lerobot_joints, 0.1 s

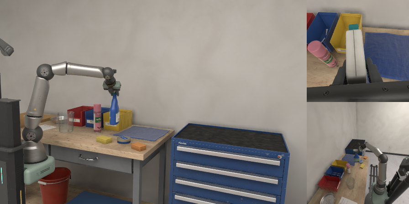R joints 54 7 -1 89 47 69 101, 459 -327 1215, 72 16 -67, 22 -98 0, 32. Torso joints 442. Base. Camera -1156 -1223 1446, 93 35 -15, 36 -93 3
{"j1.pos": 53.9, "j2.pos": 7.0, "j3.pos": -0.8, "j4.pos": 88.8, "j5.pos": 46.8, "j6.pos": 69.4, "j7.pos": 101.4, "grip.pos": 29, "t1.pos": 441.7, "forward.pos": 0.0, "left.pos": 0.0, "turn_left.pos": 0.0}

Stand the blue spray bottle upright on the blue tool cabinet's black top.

{"j1.pos": 54.0, "j2.pos": 6.9, "j3.pos": -0.8, "j4.pos": 88.8, "j5.pos": 46.9, "j6.pos": 69.6, "j7.pos": 101.4, "grip.pos": 0, "t1.pos": 441.9, "forward.pos": 0.0, "left.pos": -0.6, "turn_left.pos": 0.0}
